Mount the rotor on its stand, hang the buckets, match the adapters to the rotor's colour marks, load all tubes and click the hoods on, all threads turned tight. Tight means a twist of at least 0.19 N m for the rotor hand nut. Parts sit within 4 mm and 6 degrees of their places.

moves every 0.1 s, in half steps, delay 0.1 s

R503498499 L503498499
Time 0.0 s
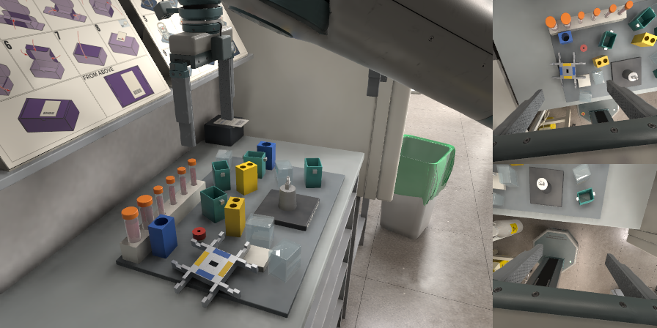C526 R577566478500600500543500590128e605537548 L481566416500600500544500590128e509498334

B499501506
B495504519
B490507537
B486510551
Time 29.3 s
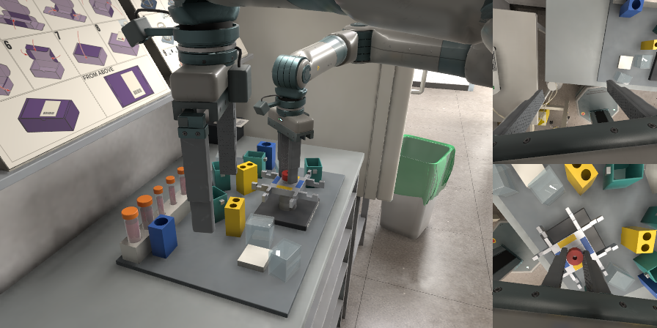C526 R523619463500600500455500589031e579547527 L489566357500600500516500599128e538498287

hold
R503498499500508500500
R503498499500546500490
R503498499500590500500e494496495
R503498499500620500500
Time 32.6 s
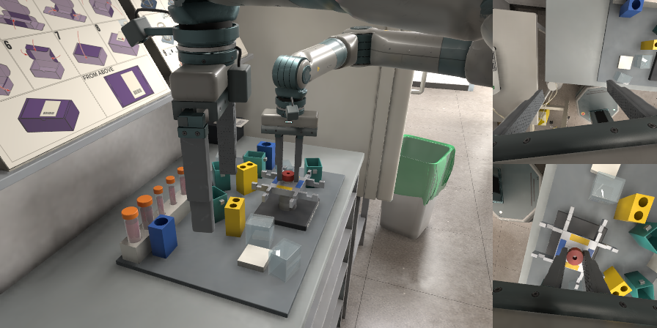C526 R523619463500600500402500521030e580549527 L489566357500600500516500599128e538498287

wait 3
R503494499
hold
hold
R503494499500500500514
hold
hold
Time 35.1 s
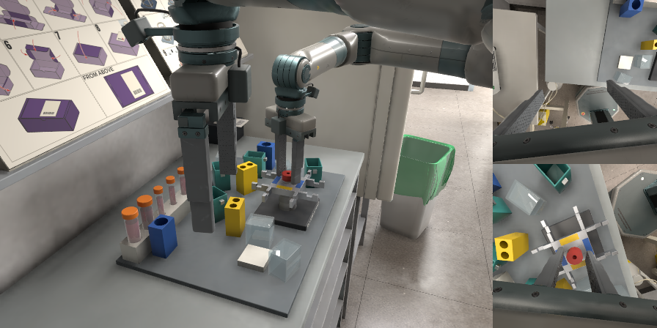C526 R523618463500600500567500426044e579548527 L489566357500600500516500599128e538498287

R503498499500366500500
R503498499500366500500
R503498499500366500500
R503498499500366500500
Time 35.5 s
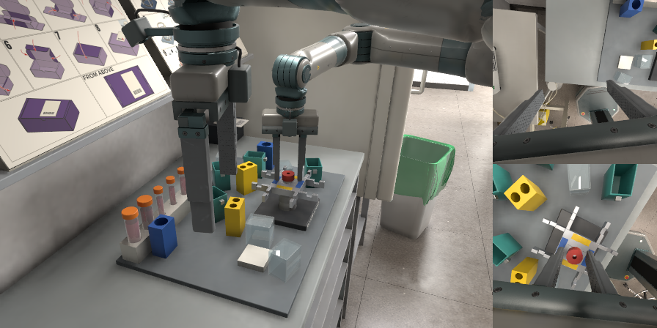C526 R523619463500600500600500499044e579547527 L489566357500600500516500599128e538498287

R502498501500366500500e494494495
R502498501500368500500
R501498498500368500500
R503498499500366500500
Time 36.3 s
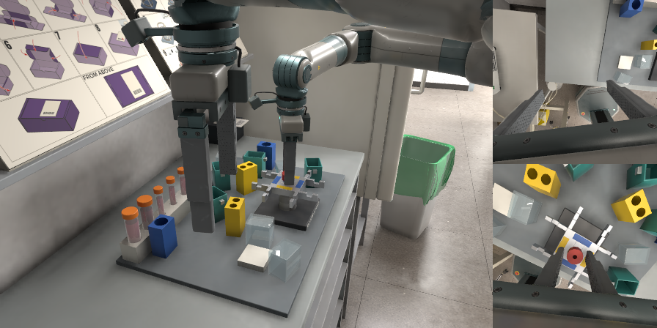C526 R523619463500600500492500600044e579547527 L489566357500600500516500599128e538498287

R503498499500436500500
hold
R503498499500494500500
R503498499500498500479
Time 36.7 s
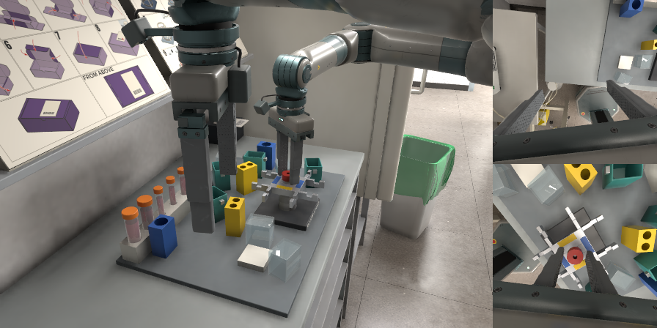C526 R523618463500600500455500590044e579547528 L489566357500600500516500599128e538498287

hold
hold
hold
R501498498502526501500
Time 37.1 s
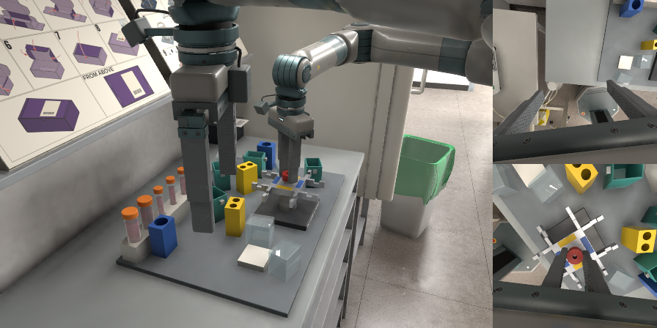C526 R523618463500600500455500589031e580547528 L489566357500600500516500599128e538498287

R501498498500570500500
R501498498500608500490e496498498
R503498499500626500500
R503498499500632500500
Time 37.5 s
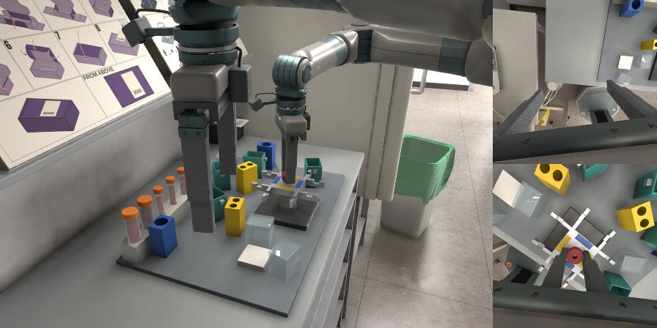C526 R523619463500600500498500600030e579547527 L489566357500600500516500599128e538498287

R503498499500634500500
R503498499500634500500
R503498499500634500500e494498495
R503498499500634500500
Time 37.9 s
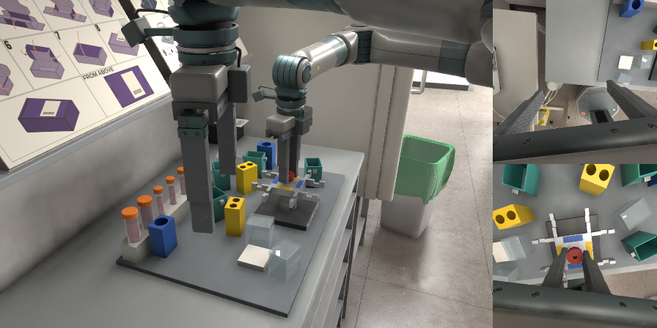C526 R523619463500600500572500570030e579547527 L489566357500600500516500599128e538498287

R503498499500634500500
R503498499500634500500
R503498499500634500500
R503496499500634500500e498502499
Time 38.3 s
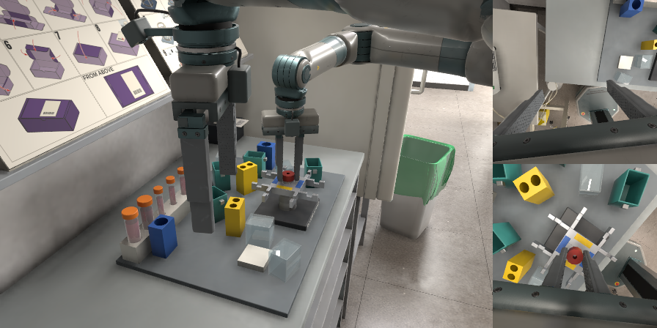C526 R523619463500600500600500494030e579547527 L489566357500600500516500599128e538498287

R503496499500634500500
R503496499500634500500
R503496499500634500500
R503496499500634500500e498500499
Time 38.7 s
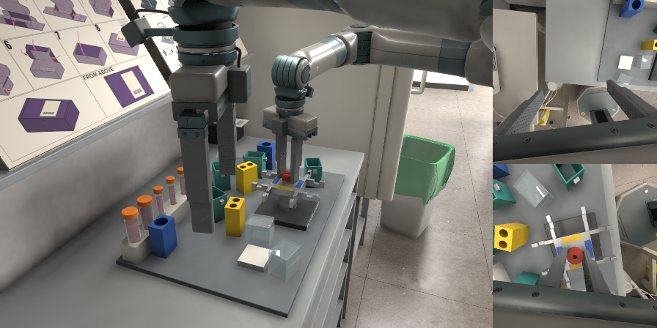C526 R523619463500600500563500422030e579548527 L489566357500600500516500599128e538498287

R503496499500634500500
R503496499500634500500
R503496499499634502500
R504496497499634502500e500504500
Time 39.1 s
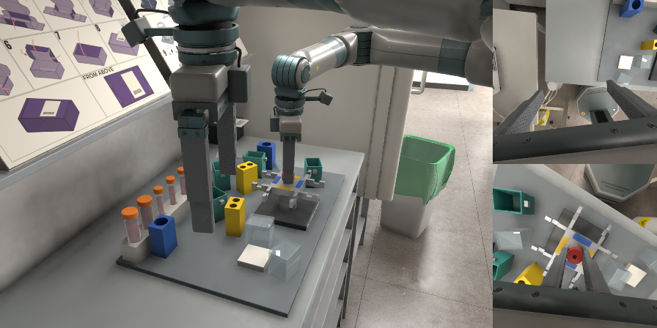C526 R523619463500600500485500401030e579548527 L489566357500600500516500599128e538498287

R504496497500634500500
R504496497499634502500
R504496497499634502500e500504500
R504496497499634502500
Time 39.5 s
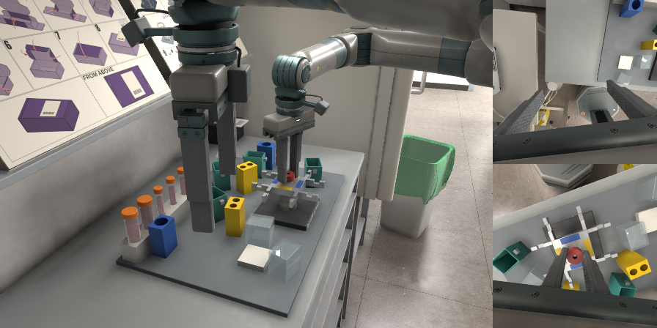C526 R523619463500600500417500444030e580549527 L489566357500600500516500599128e538498287

R504496497499634502500
R504496497500608500500e498502499
R504496497500564500500
hold
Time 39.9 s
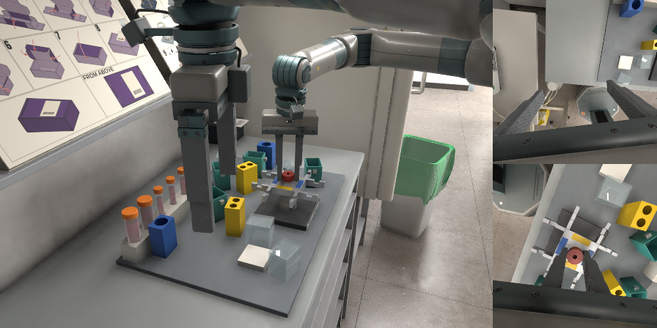C526 R523619463500600500401500515030e580550528 L489566357500600500516500599128e538498287

hold
hold
hold
R504496497500500500514
hold
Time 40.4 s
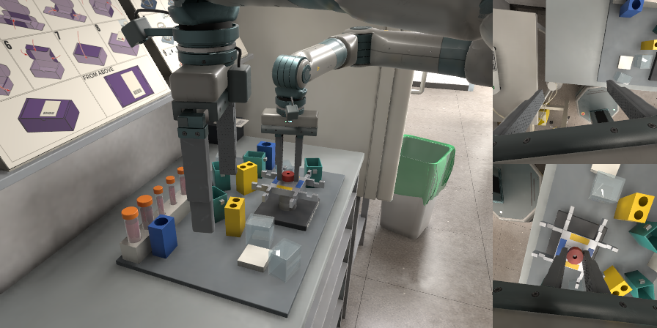C526 R523619463500600500402500521030e580549528 L489566357500600500516500599128e538498287

hold
hold
R500498500500474500500
R500498500500432500500
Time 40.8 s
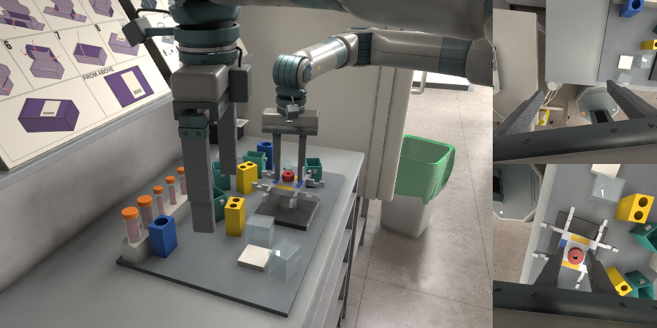C526 R523618463500600500402500520044e580549527 L489566357500600500516500599128e538498287

R501498498499392502500
R503498499499374502500e500498500
R503498499502368501500
R503498499502366501500
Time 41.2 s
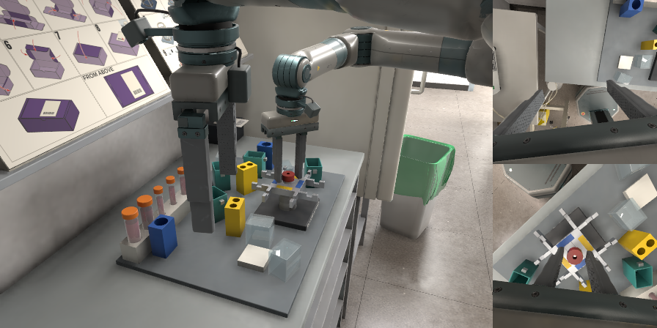C526 R523618463500600499409500458044e580549528 L489566357500600500516500599128e538498287

R501498498500366500500
R503498499500366500500e498498499
R503498499500366500500
R503498499500366500500
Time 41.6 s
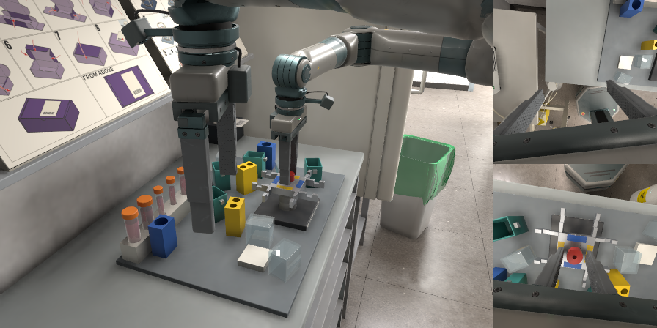C526 R523619463500600500470500405044e579549527 L489566357500600500516500599128e538498287

R503498499500366500500
R503498499500366500500e496492498
R503498499500366500500
R501496498500368500500
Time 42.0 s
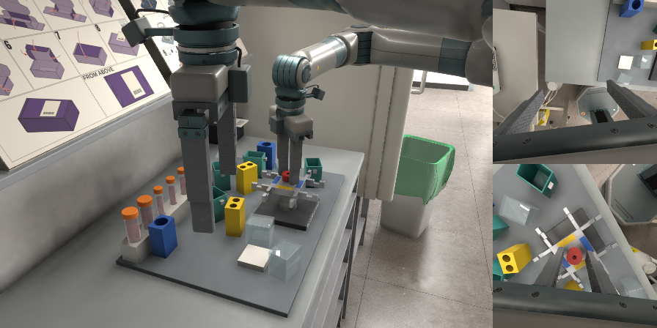C526 R523619463500600500550500414044e579548527 L489566357500600500516500599128e538498287

R501496498500368500500
R503498499500366500500
R502500501500366500500e498496499
R503498499500366500500
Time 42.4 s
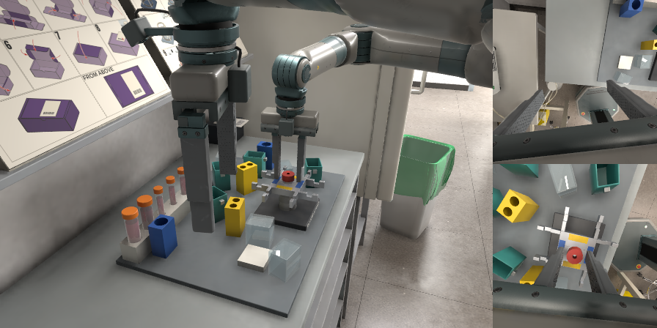C526 R523618463500600500598500478044e579548527 L489566357500600500516500599128e538498287

R503498499500366500500
R503498499500366500500
R503498499500366500500
R502498501500366500500e494494495
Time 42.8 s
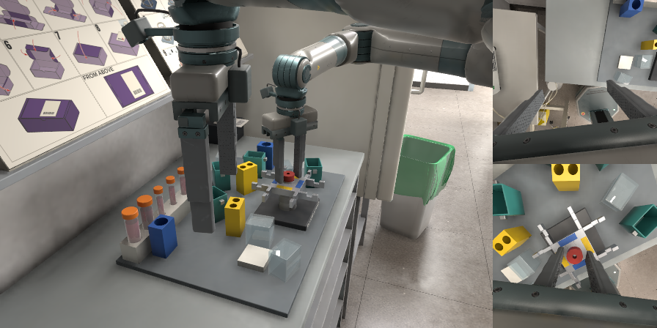C526 R523618463500600500582500557044e579547527 L489566357500600500516500599128e538498287

R503498499500366500500
R501498498500366500500
R501498498502366501500
R501498498502368501500
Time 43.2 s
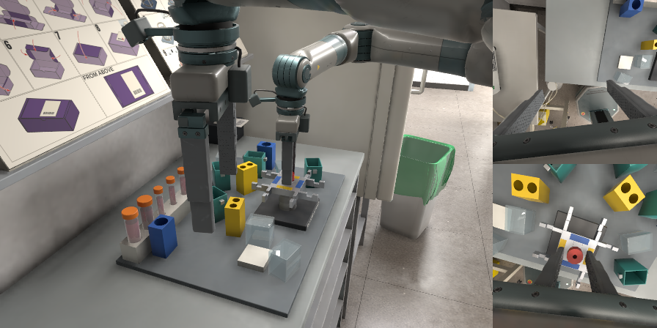C526 R523618463500600500513500599044e579546527 L489566357500600500516500599128e538498287

R503498499502392501500
R503498499500436500500
R503498499500474500500
hold
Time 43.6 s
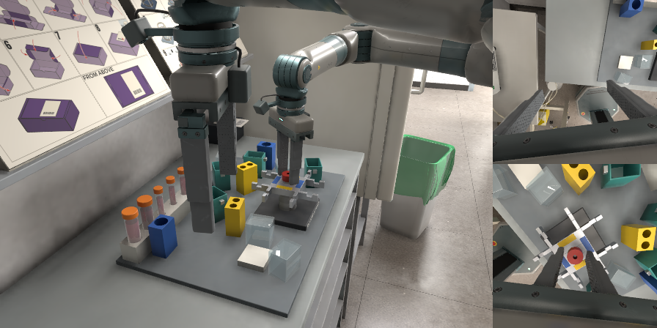C526 R523618463500600500456500590044e579547527 L489566357500600500516500599128e538498287

R503498499500498500479
R503498499500500500500
R503498499
hold
R503498499500526500500
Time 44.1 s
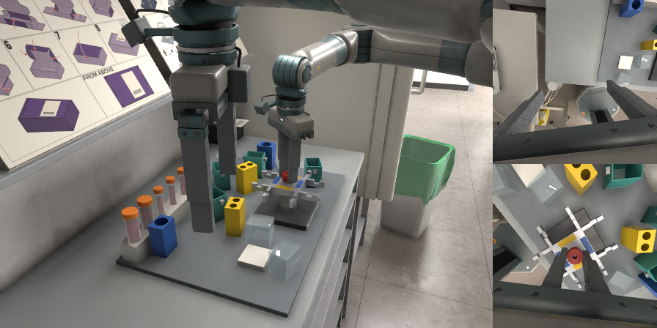C526 R523618463500600500455500589030e579547527 L489566357500600500516500599128e538498287

R503498499500568500490e494498495
R503498499500608500500
R503498499500626500500
R503498499500632500500e494504495
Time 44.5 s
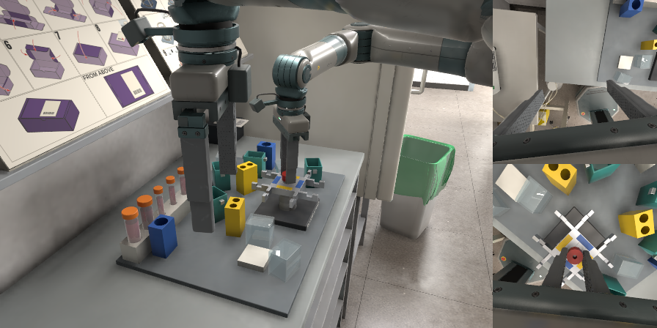C526 R523618463500600500488500599030e579547527 L489566357500600500516500599128e538498287

R503498499500634500500
R503498499500634500500
R503498499500634500500e498502499
R503498499500634500500
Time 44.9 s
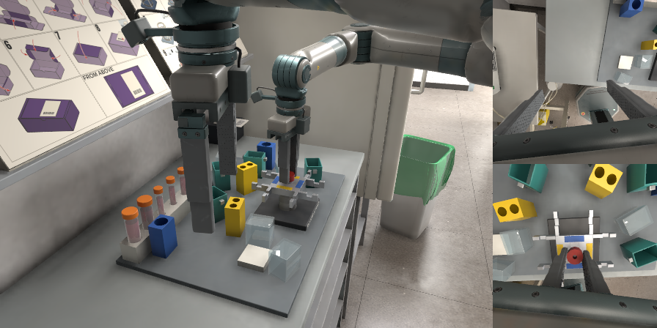C526 R523619463500600500564499577030e579547527 L489566357500600500516500599128e538498287

R503498499500634500500
R503498499500634500500e498502499
R503498499500634500500
R503498499500634500500
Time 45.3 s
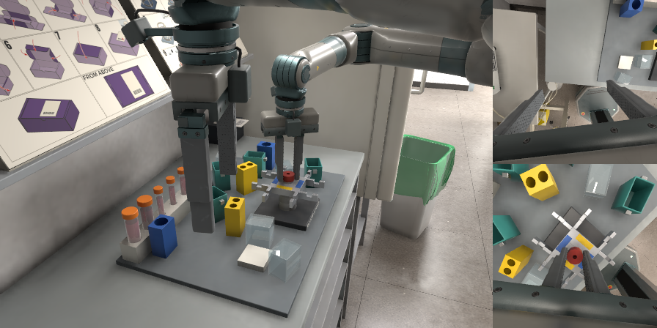C526 R523619463501600500600499504030e579548527 L489566357500600500516500599128e538498287

R503498499500634500500
R503498499499634502500e500500500
R503496499500634500500
R503496499500634500500
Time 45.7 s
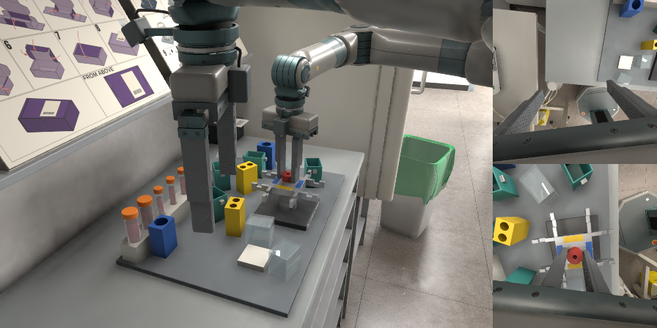C526 R523619463501600500571499429030e579548527 L489566357500600500516500599128e538498287

R503496499500634500500
R503496499500634500500
R503496499500634500500e498498499
R503496499500634500500
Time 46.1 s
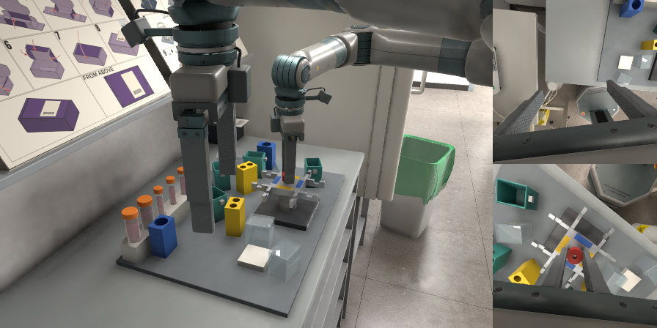C526 R523619463500600499496499400030e580549528 L489566357500600500516500599128e538498287

R503496499500634500500
R503496499500634500500
R503496499500634500500
R503496499500634500500
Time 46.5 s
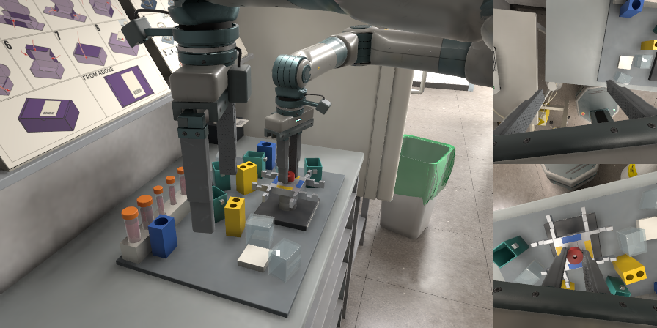C526 R523619463500600500423500436030e580549528 L489566357500600500516500599128e538498287

R503496499500634500500e494500495
R503496499500610500500
R503496499500566500500
hold
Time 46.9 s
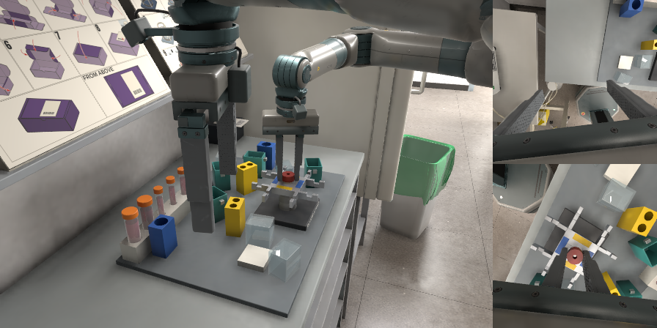C526 R523619463500600500400500510030e580549528 L489566357500600500516500599128e538498287

hold
hold
hold
R503496499500500500514
hold
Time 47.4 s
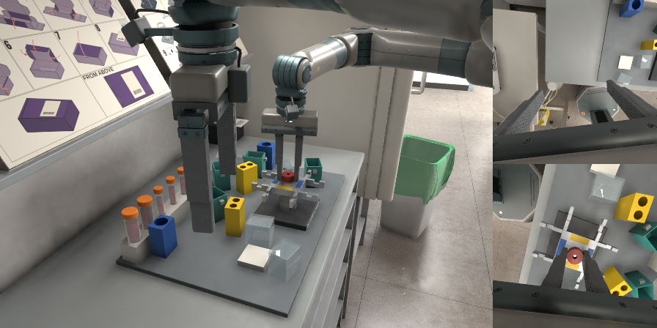C526 R523619463500600500402500521030e580549528 L489566357500600500516500599128e538498287

hold
hold
R501498498500474500500
R501498498500430500500
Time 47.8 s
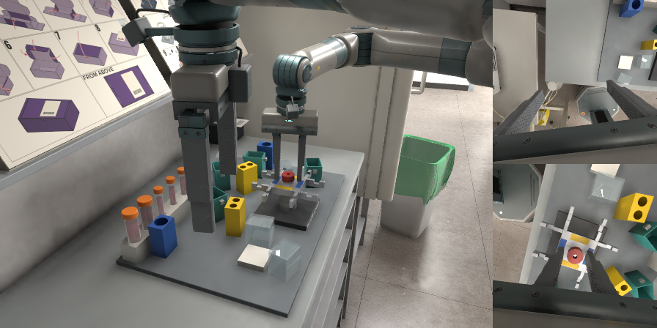C526 R523618463500600500402500521044e580549528 L489566357500600500516500599128e538498287

R503498499500392500500
R503498499500374500500e498498499
R503498499500368500500
R503498499502366501500
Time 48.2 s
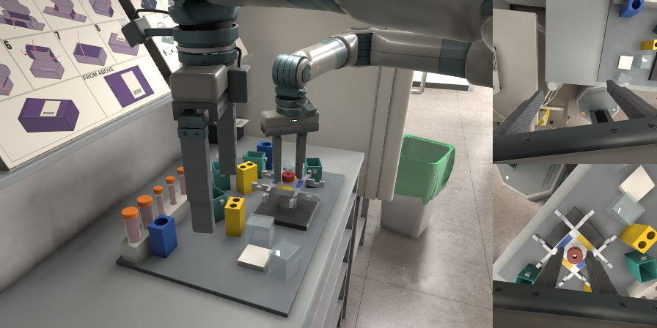C526 R523618463500600499406500467044e580549528 L489566357500600500516500599128e538498287

R503498499499366502500
R503498499499366502500e500498500
R503498499500368500500
R503498499500366500500
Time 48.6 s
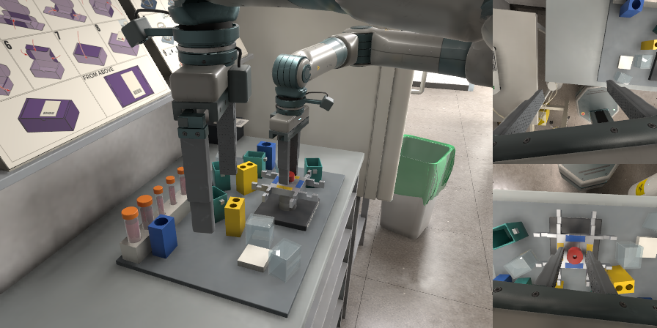C526 R523618463500600499460499408044e580549528 L489566357500600500516500599128e538498287

R501498498500366500500e496496498
R501498498500366500500
R501498498500366500500
R503498499500366500500
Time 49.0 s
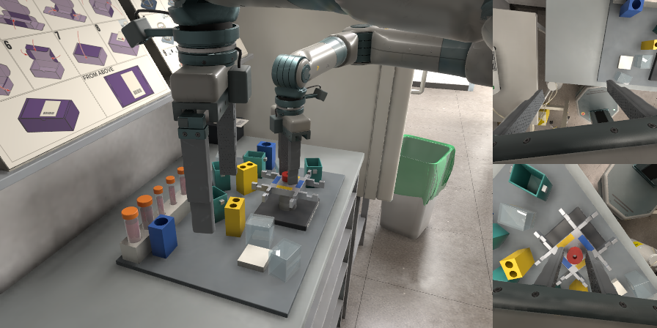C526 R523618463500600500541499409044e579548527 L489566357500600500516500599128e538498287

R503498499500366500500e498498499
R503498499500368500500
R503498499500368500500
R503498499500366500500
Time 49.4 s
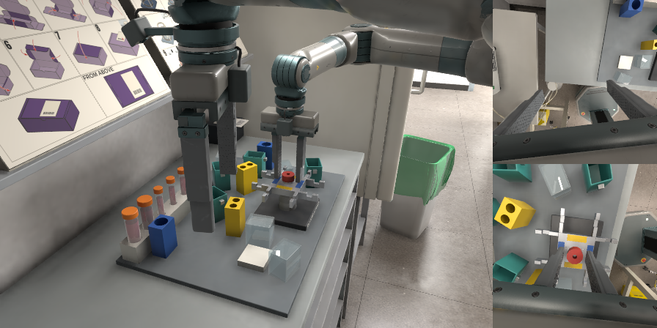C526 R523618463501600500595499468044e579548527 L489566357500600500516500599128e538498287

R503498499500366500500e498498499
R503498499500366500500
R503498499500366500500
R503498499500366500500
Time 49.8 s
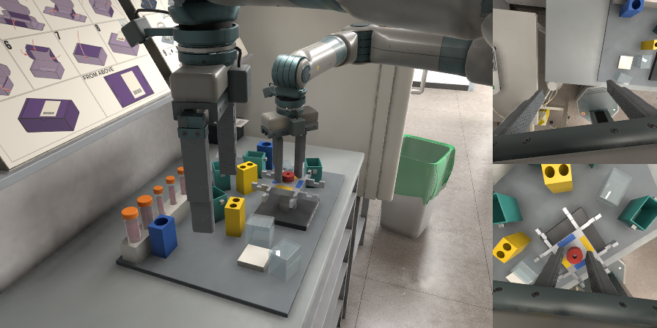C526 R523618463501600500588499548044e579547527 L489566357500600500516500599128e538498287

R503498499500366500500e496496498 Le497504505
R500498500500366500500
R500498500500366500500
R503498499500368500500
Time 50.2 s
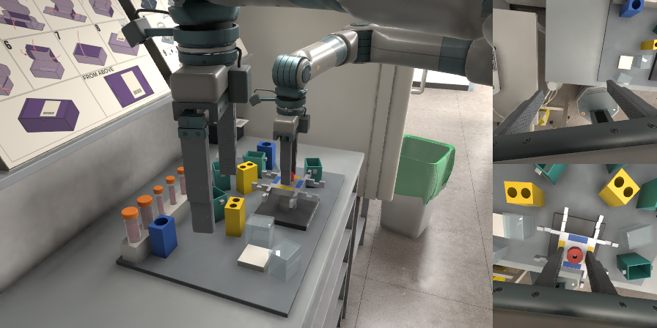C526 R523618463500600500523500597044e579547527 L489566357500600500516500599128e538498287

R503498499502392501500
R503498499502436501500
R503498499500474500500
hold
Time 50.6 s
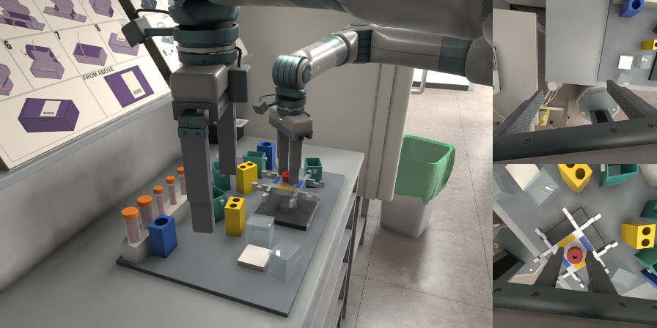C526 R523618463500600501458500591044e579547527 L489566357500600500516500599128e538498287

R503498499500500500479
hold
hold
hold
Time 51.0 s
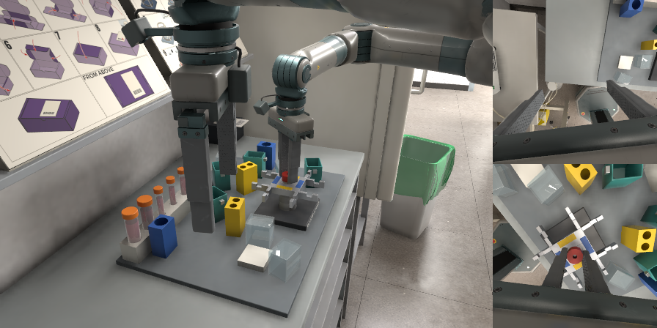C526 R523618463500600500456500590030e579547527 L489566357500600500516500599128e538498287

R503498499500522500500e496492498
R503498499500564500500
R503498499500602500490
R503498499500620500500
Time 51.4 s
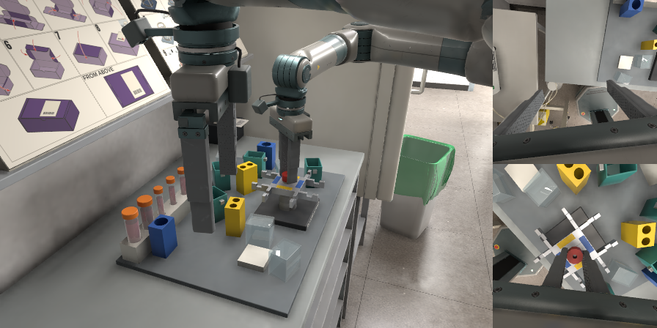C526 R523618463500600500469500595030e579546527 L489566357500600500516500599128e538498287

R503498499500624500500
R503498499500626500500
R503498499500626500500e494498495
R503498499500626500500
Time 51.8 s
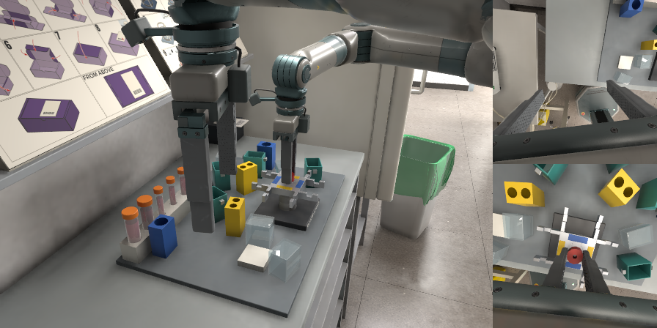C526 R523619463500600500542500591029e579547527 L489566357500600500516500599128e538498287

R503498499500626500500
R503498499500626500500
R503498499500626500500
R503498499500626500500
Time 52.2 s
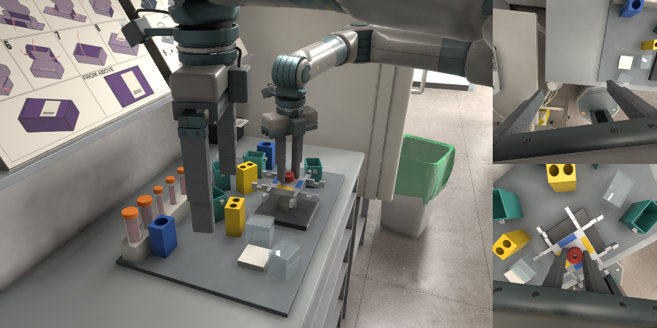C526 R523619463500600500594500535029e579547527 L489566357500600500516500599128e538498287

R503498499500626500500e498500499
R503498499500626500500
R503498499500626500500
R503496499500626500500
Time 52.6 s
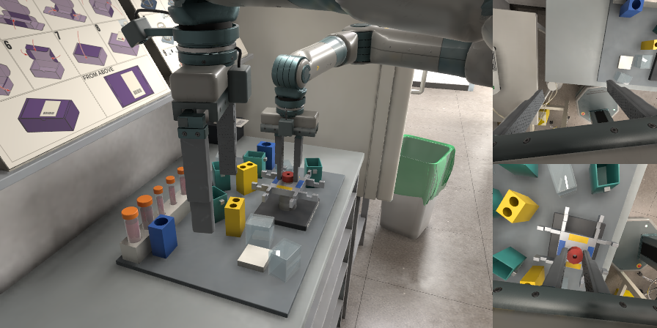C526 R523619463500600500591500459029e579547527 L489566357500600500516500599128e538498287

R503496499500626500500
R503496499500626500500e498500499
R503496499500626500500
R503496499500626500500
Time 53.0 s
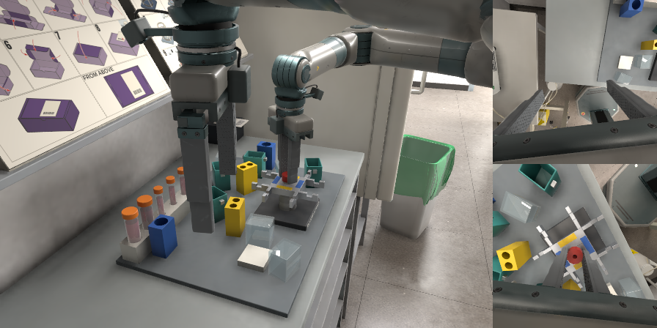C526 R523619463500600500536500407029e579548527 L488566357500600500516500599128e538498287

R503496499500626500500
R503496499500626500500
R504496497500626500500e498500499
R504496497500626500500
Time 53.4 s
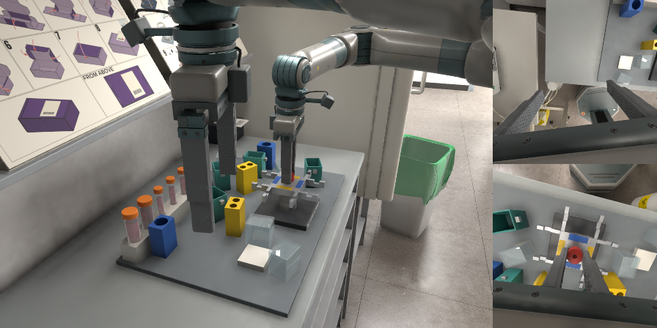C526 R523619463500600500460500409029e580549528 L489566357500600500516500599128e538498287

R503496499500626500500
R503496499500628500500
R503496499500606500500
R502496501499568502490
